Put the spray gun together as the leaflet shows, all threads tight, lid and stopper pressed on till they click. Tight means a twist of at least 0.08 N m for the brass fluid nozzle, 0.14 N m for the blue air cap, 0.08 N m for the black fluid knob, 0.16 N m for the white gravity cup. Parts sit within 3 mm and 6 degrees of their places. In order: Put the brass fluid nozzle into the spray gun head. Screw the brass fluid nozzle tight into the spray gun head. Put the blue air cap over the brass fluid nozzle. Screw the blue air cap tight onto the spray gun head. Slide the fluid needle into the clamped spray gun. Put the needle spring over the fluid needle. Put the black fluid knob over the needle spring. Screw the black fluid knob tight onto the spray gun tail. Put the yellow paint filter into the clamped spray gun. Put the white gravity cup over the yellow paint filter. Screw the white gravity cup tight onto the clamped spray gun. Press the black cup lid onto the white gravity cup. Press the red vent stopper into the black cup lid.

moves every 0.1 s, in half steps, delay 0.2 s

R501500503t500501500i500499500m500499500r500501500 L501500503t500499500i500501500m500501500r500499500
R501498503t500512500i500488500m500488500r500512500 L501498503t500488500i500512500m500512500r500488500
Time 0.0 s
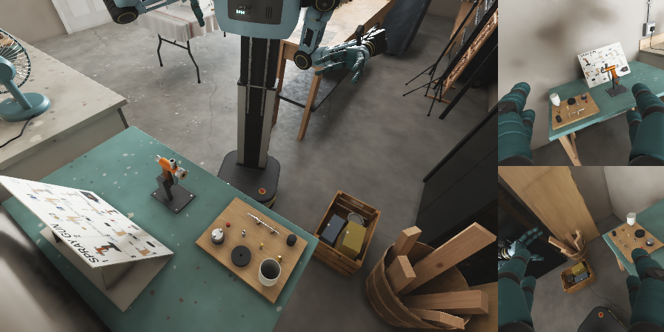C549 R483548435564552444424539449112t519434631i519566631m481566631r481434631e393567490 L573587426425515436439523576112t519566631i519434631m481434631r481566631e571614514

R501496503
Rt500511500i500489500m500489500r500511500 L501496503t500489500i500511500m500511500r500489500
Rt500510499i500490499m500490499r500510499 Lt500489500i500511500m500511500r500489500
Rt500511500i500490500m500490500r500510500 Lt500489500i500511500m500511500r500489500
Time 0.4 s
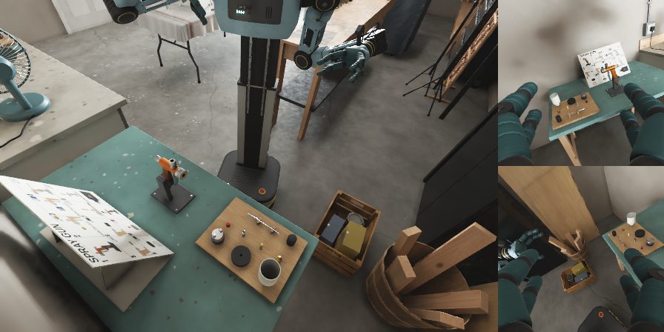C549 R483548435564552444424540449090t519447631i519554632m481554632r481446632e393566490 L573587426425515436439523576091t519553631i519446631m481446631r481554631e572614514

Rt500511500i500489500m500489500r500511500 Lt500489500i500511500m500511500r500489500
Rt500512500i500489500m500489500r500511500 Lt500489500i500511500m500511500r500489500
Rt500512500i500489500m500489500r500511500 Lt500489500i500511500m500511500r500489500
Rt500512500i500489500m500489500r500511500 Lt500489500i500511500m500511500r500489500
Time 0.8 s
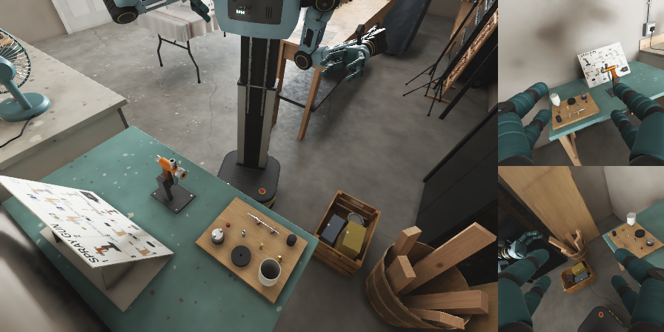C549 R483548435564552444424540449068t519459631i519543631m481543631r481457631e393566490 L573587426425515436439523576068t519541631i519457631m481457631r481543631e572614514

Rt500512500i500489500m500489500r500511500 Lt500488500i500511500m500511500r500489500
R501498504t500512500i500488500m500488500r500512500 L501498504t500493500i500512500m500512500r500488500
Rt500511500i500488500m500488500r500512500 Lt500494500i500505500m500505500r500495500
Rt500506500i500488500m500488500r500512500 Lt500496500i500506500m500506500r500494500
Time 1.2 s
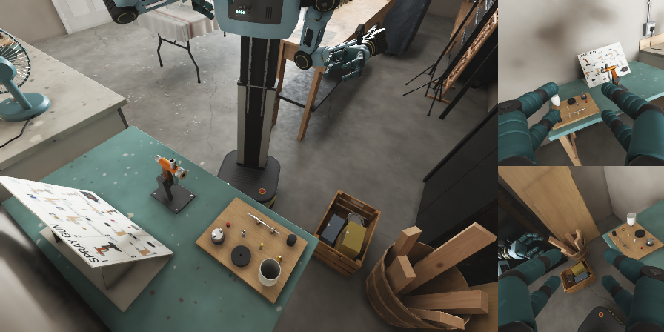C549 R483548435564552444424540449040t519474631i519531632m481531632r481469632e393566490 L573587426425515436439523576042t519528632i519469632m481469632r481531632e572614514

Rt500503500i500494500m500494500r500506500 Lt500495499i500505499m500505499r500495499
Rt500502499i500497499m500497499r500503499 L501500503t500491497i500514496m500514496r500486496
Rt500501500i500498500m500498500r500502500 Lt500500499i500502500m500502500r500498500
B501501499
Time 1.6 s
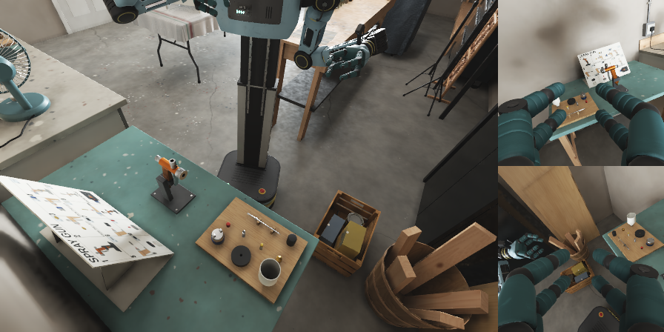C549 R483547436564552444424540449024t519480631i519521631m481521631r481479631e393566490 L573587427425515436439523576029t519522630i519477631m481477631r481523631e572614514

Lt500504501 B505504496
Ri500499500m500499500r500501500 Lt500502501 B512511490
R505500497 Li500499500m500499500r500501500 B520519483
B528526476
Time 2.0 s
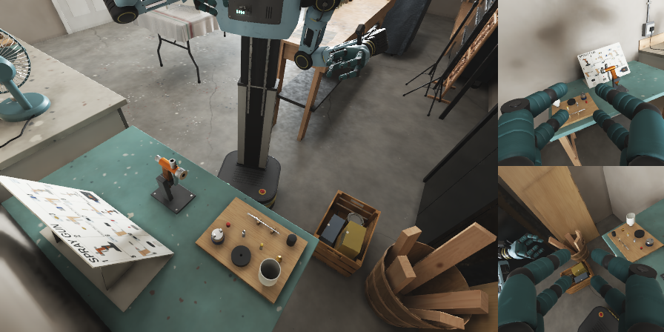C549 R483547435564552443423539450022t519481631i519519631m481519631r481481631e394566489 L573586424424515437441524577031t519524631i519477631m481477631r481524631e573614511

B535532470
B541537465
B545540462
B548543460
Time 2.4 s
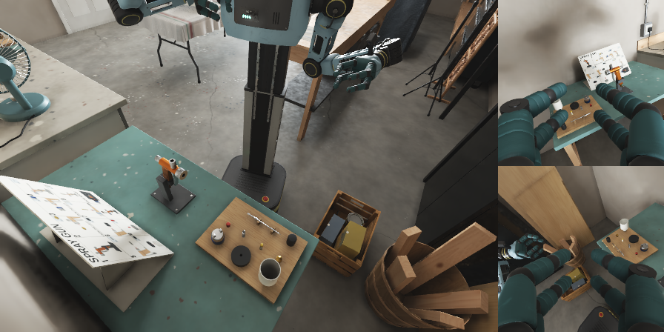C549 R486547417557552437418539458022t519481631i519519631m481519631r481481631e401566481 L574587398418515445449523582032t519524631i519476631m481476631r481524631e582614489

B550544458
B550544458
B549543459
B546541461
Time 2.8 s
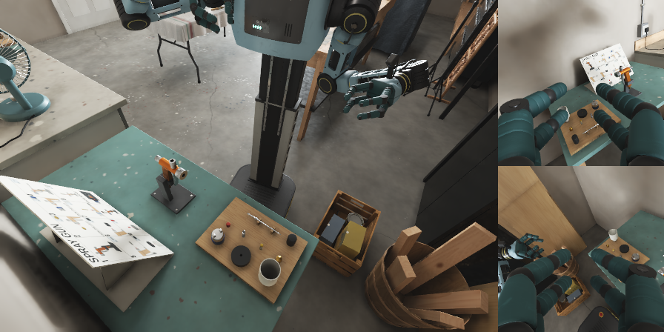C549 R487547399550552431414539467022t519481631i519519631m481519631r481481631e410566471 L572587370412515454458523588032t519524631i519476631m481476631r481524631e590614455

B542537465
B536532470
B529526475
B521520481
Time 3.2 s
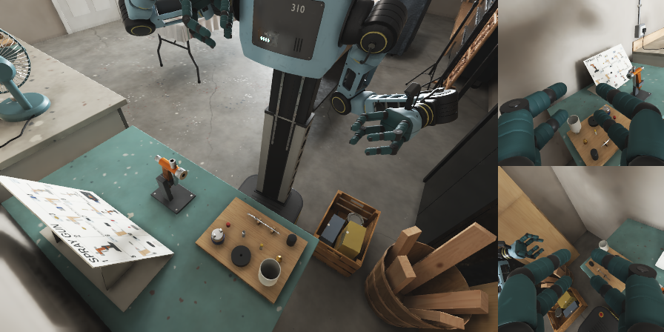C549 R485547380543553426411540477022t519481631i519519631m481519631r481481631e417566461 L567587342408515464468523592032t519524631i519476631m481476631r481524631e594614426

B513512488
B505505495
hold
hold
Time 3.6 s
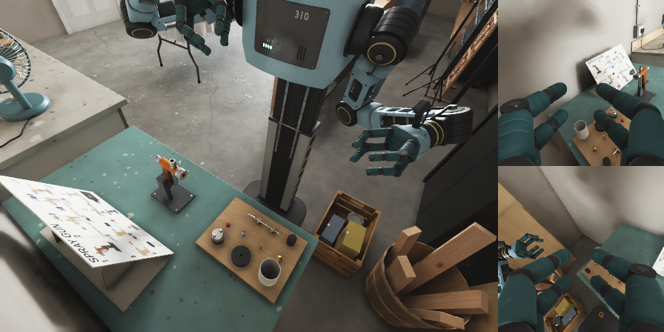C549 R484547374540553425410539480022t519481631i519519631m481519631r481481631e419566458 L564587333407515468471523593032t519524631i519476631m481476631r481524631e595614416

hold
hold
hold
hold
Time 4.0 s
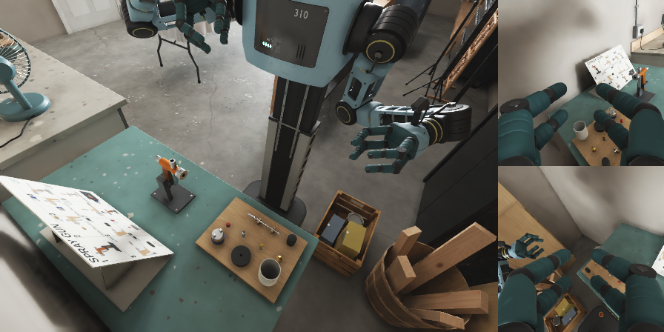C549 R484547375540552425410540480022t519481631i519519631m481519631r481481631e419566457 L564587334407515467471523593032t519524631i519476631m481476631r481524631e595614416

hold
hold
hold
R502510501e500510500 L502510501e500510500
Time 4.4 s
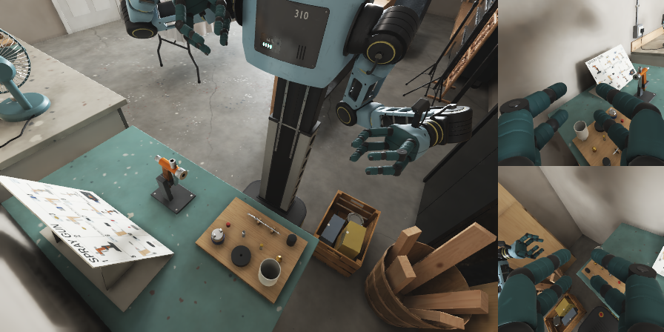C549 R484547375540552425410540480022t519481631i519519631m481519631r481481631e419566457 L564587334407515467471523593032t519524631i519476631m481476631r481524631e595614416

R502526501e500526500 L502526501e500526500
R502544501e499544502 L502544501e499542502
R501556503e500554506 L501556503e497550503
R501562503e502558507 L501562503e496552505
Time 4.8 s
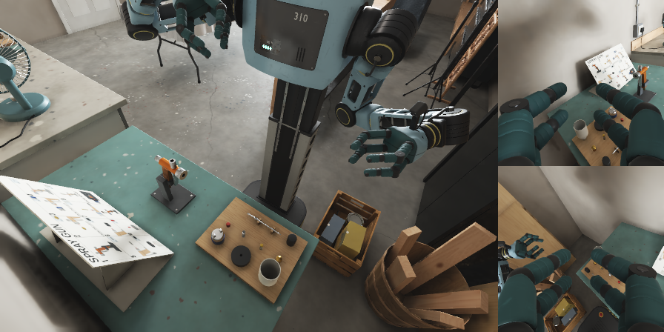C549 R484551375540552425410540480022t519481631i519519631m481519631r481481631e419570458 L564591333407515467471523593032t519524631i519476631m481476631r481524631e595618416

R501558503e501556504 L501558503e497552503
R501552503e500552500 L501552503e500552500
R501542503e500548494 L502544501e504552495
R503528503e499536491 L502528501e506544494
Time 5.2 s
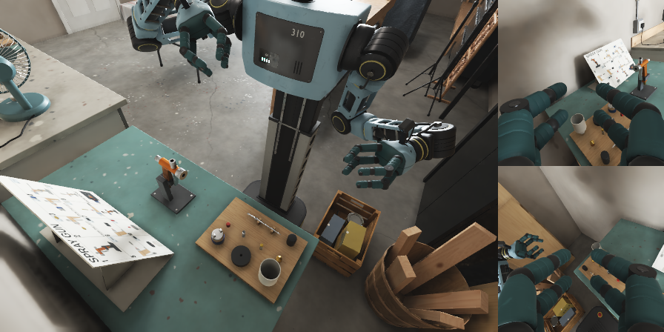C549 R484563375540552425410540480022t519481631i519519631m481519631r481481631e419580459 L564602334407515467471523593032t519524631i519476631m481476631r481524631e594627417

hold
hold
hold
R501500503
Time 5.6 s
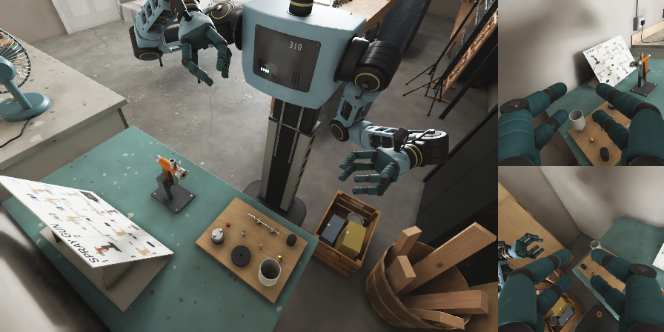C549 R484565375540553425410540480022t519481631i519519631m481519631r481481631e419584457 L564605333407515467471523593032t519524631i519476631m481476631r481524631e595632416

hold
L497500501504500501500
L490496499509502505500
L482494496516504508500
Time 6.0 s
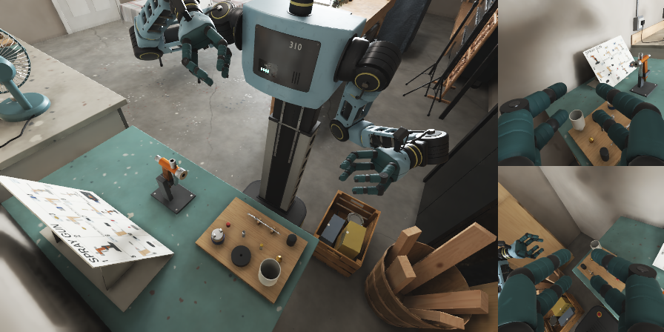C549 R484565375540552425410540480022t519481631i519519631m481519631r481481631e419584457 L564605334407515467471523593032t519524631i519476631m481476631r481524631e595632416

L475490494522506509500e503508473
L467488491530508512500e503510467
L459484490538510513500e503510459
L450482492546512513500e505510453
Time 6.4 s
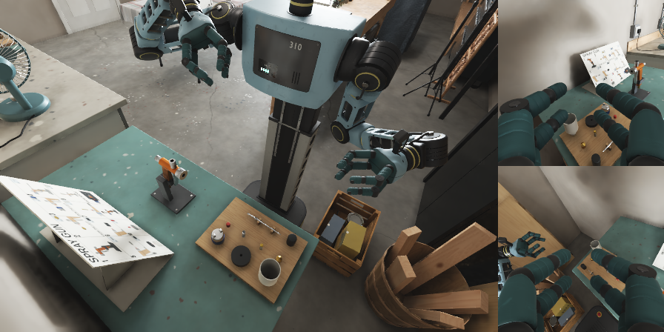C549 R484565375540552425410540480022t519481631i519519631m481519631r481481631e419584457 L560603332405514472473509596032t519524631i519476631m481476631r481524631e595633412

L443480494553512511500e505510447
L436478496560512510500e504508442
L431474498565514507500e505506434
L426474501571514503500e505504428
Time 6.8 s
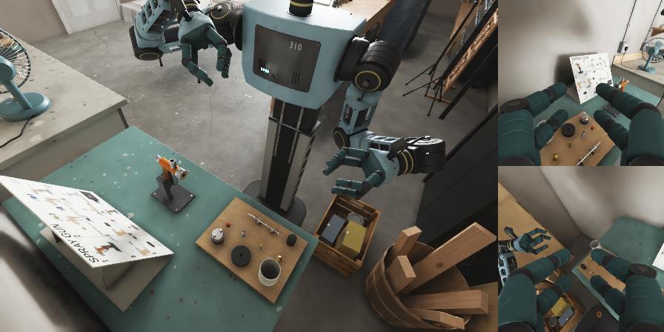C549 R484565375540552425410540480022t519481631i519519631m481519631r481481631e419584457 L550600331402514484481478596032t519524631i519476631m481476631r481524631e596635403

L422474506577514498500e504500423
L418476511583510492500
L417480515587508485500
L418486519590504477500
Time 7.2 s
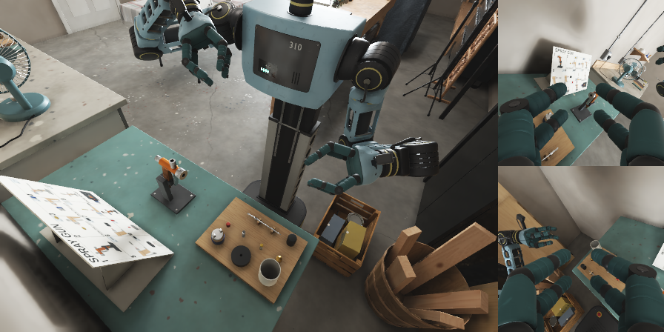C549 R484565375540552425410540480022t519481631i519519631m481519631r481481631e419584457 L536596331402518499488437577032t519524631i519476631m481476631r481524631e597635390

L421492522590498469500
L426500526591492461500e509474410
L430506527591484454500e513468411
L438516528589474449500e514462414
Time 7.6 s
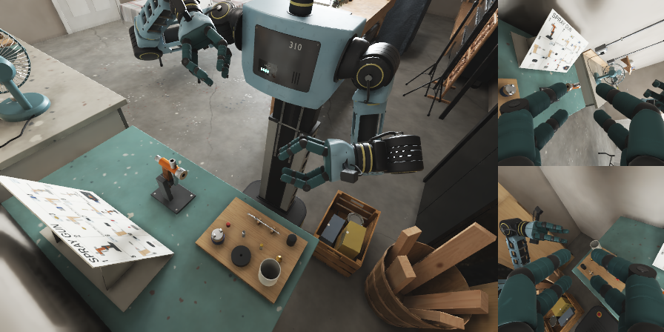C549 R484565375540552425410540480022t519481631i519519631m481519631r481481631e419584457 L520595336407533515471408527032t519524631i519476631m481476631r481524631e598633374

L446526524586464444500e513458418
L455536521582454443500e515454423
L464544513578444442500e516450425
L475552504573436440500e517446430
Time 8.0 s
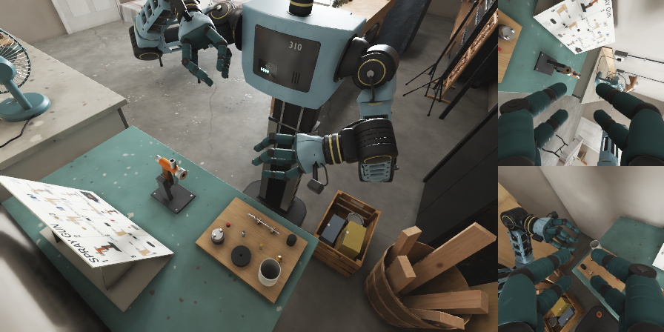C549 R484565375540552425410539480022t519481631i519519631m481519631r481481631e419584458 L510600340418554518443423471032t519524631i519476631m481476631r481524631e601626360

L487556496566428442500e517442436
L497560489561420444500e521440444
L508562482553412448500e523440449
L518562472545408454500e523442455
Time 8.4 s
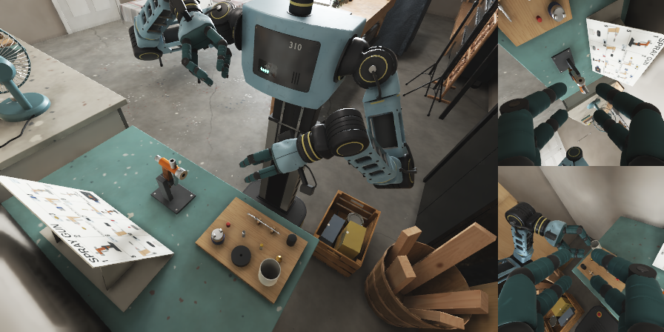C549 R484565375540552425410540480022t519481631i519519631m481519631r481481631e419584458 L508611338434574511447465422032t519524631i519476631m481476631r481524631e604616349

L527560465539406458500e523442461
L534558461533406465500e523444468
L542554457527406469500e523446474
L546548456521408475500e524450479
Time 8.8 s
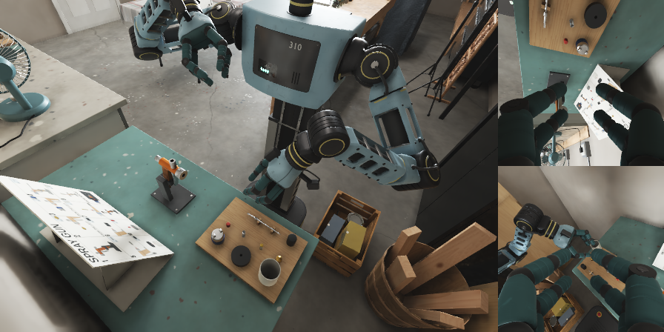C549 R484565375540552425410540480022t519481631i519519631m481519631r481481631e419584458 L512621333450586500488493401032t519524631i519476631m481476631r481524631e608606342

L549542455515412480500e522456484
L548538457512418483500e522458486
L547532459509424486500e518462489
L546528463506432489500e515468492
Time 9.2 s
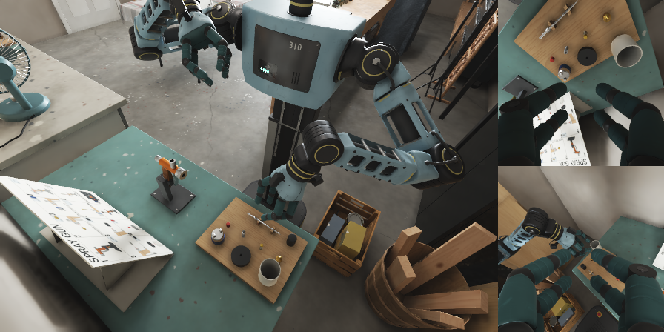C549 R484565375540552425410540480022t519481631i519519631m481519631r481481631e419584458 L521630323468594485546502411032t519524631i519476631m481476631r481524631e612598338

L543522466503440492500e516472495
L539518473501450496500e513478498
L533514477499460496500e511480497
L524510485499470497500
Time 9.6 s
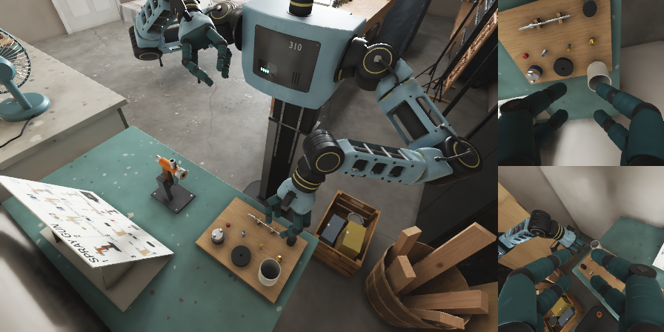C549 R484565375540552425410540480022t519481631i519519631m481519631r481481631e419584458 L528634317478595478574501433032t519524631i519476631m481476631r481524631e616592338

L516504491499480497500
L509502497
L504500499500496500500
hold
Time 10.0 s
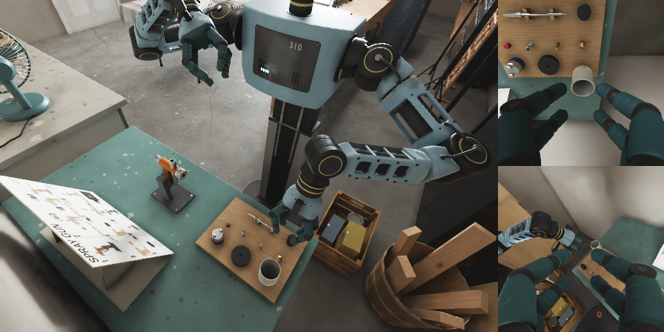C549 R484565375540552425410540480022t519481631i519519631m481519631r481481631e419584458 L531635315482595475581500442032t519524631i519476631m481476631r481524631e617590338

hold
L499516502
L498534499
L497562497
L496584494
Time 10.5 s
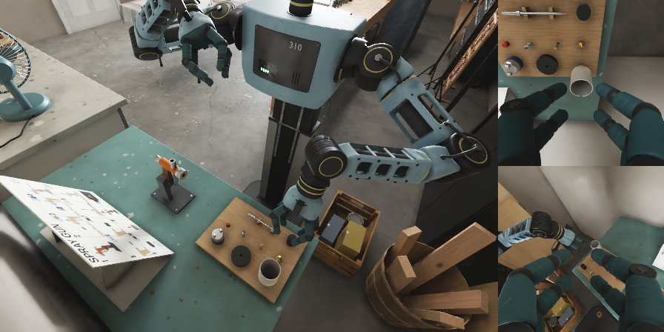C549 R484565375540552425410540480022t519481631i519519631m481519631r481481631e419584458 L531637315482595475581500442032t519524631i519476631m481476631r481524631e617591338

L494608494
L494620494
L494616494
L495604496e482534509
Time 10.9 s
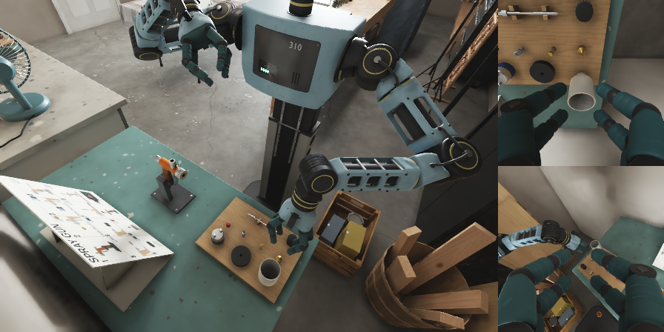C549 R484565375540552425410540480022t519481631i519519631m481519631r481481631e419584458 L530652313482595475581500442032t519524631i519476631m481476631r481524631e615597340

L497580497
L498556499
L500530500
hold
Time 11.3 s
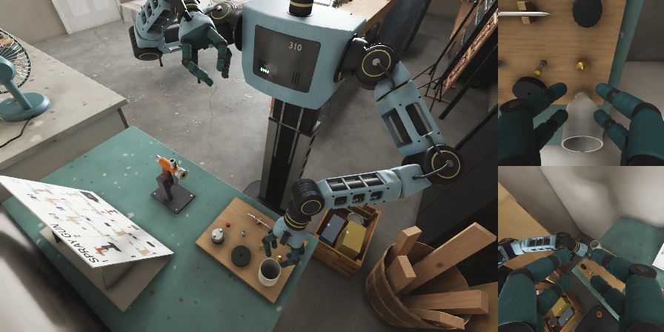C549 R484565375540553425410539480022t519481631i519519631m481519631r481481631e419584457 L529670312482595475581500442032t519524631i519476631m481476631r481524631e612602341

hold
hold
L502514501500498500500
L503526499
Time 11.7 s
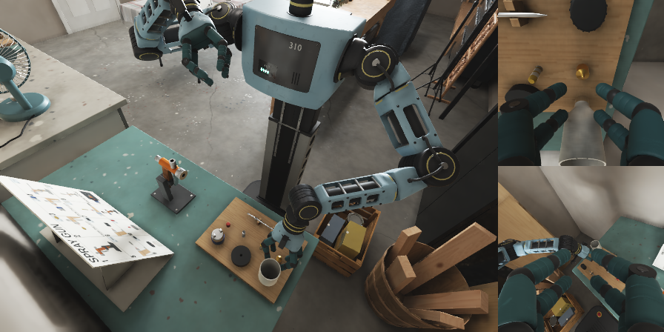C549 R484565375540552425410540480022t519481631i519519631m481519631r481481631e419584457 L529673312482595475581500442032t519524631i519476631m481476631r481524631e612603341

L503534499
L501534498
L500532500
L500528500
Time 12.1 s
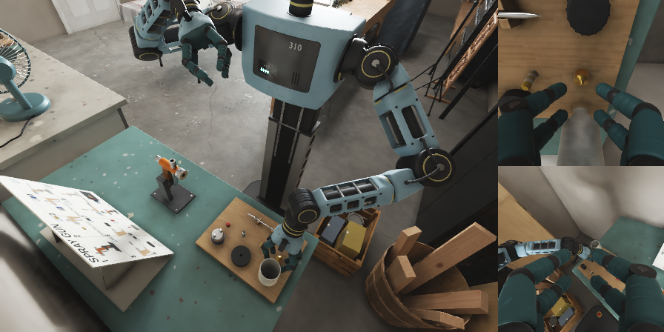C549 R484565375540552425410540480022t519481631i519519631m481519631r481481631e419584457 L529678312482595475582500442032t519524631i519476631m481476631r481524631e611605342

hold
L501508503
hold
hold
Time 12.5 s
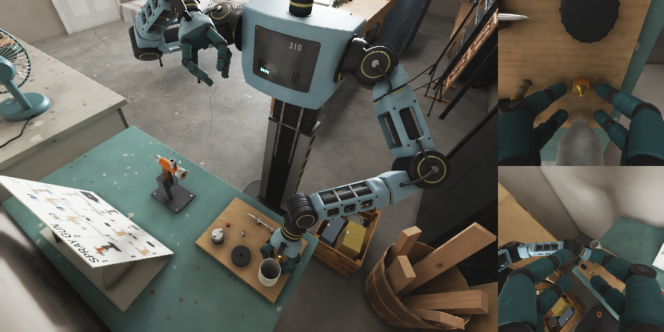C549 R484565375540552425410540480022t519481631i519519631m481519631r481481631e419584457 L529682311482595475582500442032t519524631i519476631m481476631r481524631e610606343

hold
Lt500494500i500506500m500506500r500494500
Lt500488500i500512500m500512500r500488500
Lt500488500i500512500m500512500r500488500
Lt500497499i500506498m500506498r500494498
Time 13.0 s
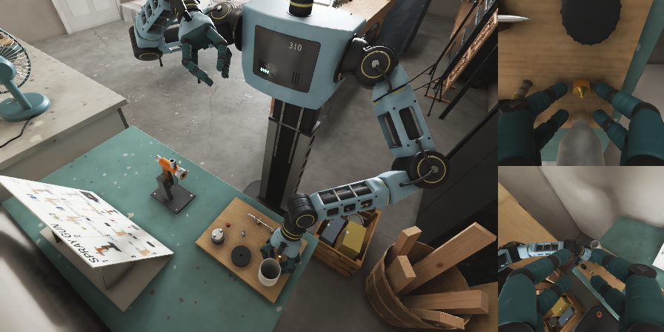C549 R484565375540552425410540480022t519481631i519519631m481519631r481481631e419584457 L529682312482595475582500442023t519519631i519480631m481480631r481520631e610607343

Lt500494497i500512495m500511495r500489495
L500500500t500489495i500518492m500515493r500485493
L502496501t500492497i500512496m500508497r500492497
L503480503t500496499i500506498m500499501r500501501
